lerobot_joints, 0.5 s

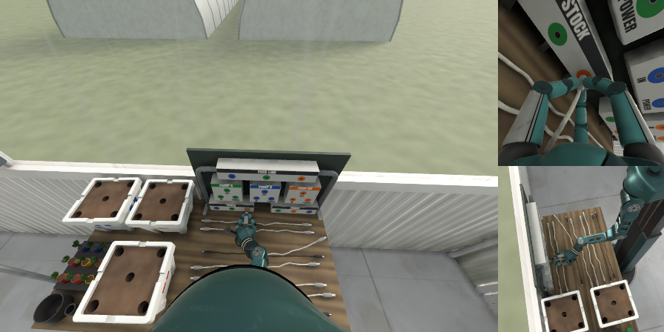R joints 18 -7 75 70 -45 -17, 513 -37 831, 96 -14 -23, -1 -87 49, 8, tips 0 -12 152, 10 6 151, -11 6 152. Torso joints 759. Base. Camera 105 -7 1652, 67 -7 -74, -10 -100 0
{"j1.pos": 17.6, "j2.pos": -7.0, "j3.pos": 74.8, "j4.pos": 70.0, "j5.pos": -44.5, "j6.pos": -17.4, "grip.pos": 5, "thumb_x.pos": 0.0, "thumb_y.pos": -12.3, "thumb_z.pos": 151.7, "index_x.pos": 10.0, "index_y.pos": 5.8, "index_z.pos": 151.1, "middle_x.pos": -11.0, "middle_y.pos": 6.4, "middle_z.pos": 151.7, "t1.pos": 758.5, "forward.pos": 0.0, "left.pos": 0.0, "turn_left.pos": 0.0}

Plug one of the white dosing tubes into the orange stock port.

{"j1.pos": 17.0, "j2.pos": -3.6, "j3.pos": 71.3, "j4.pos": 70.6, "j5.pos": -43.8, "j6.pos": -17.8, "grip.pos": 34, "thumb_x.pos": 0.0, "thumb_y.pos": 26.7, "thumb_z.pos": 119.7, "index_x.pos": -32.0, "index_y.pos": -18.2, "index_z.pos": 103.2, "middle_x.pos": 33.0, "middle_y.pos": -18.6, "middle_z.pos": 101.7, "t1.pos": 758.5, "forward.pos": 0.0, "left.pos": 0.0, "turn_left.pos": 0.0}
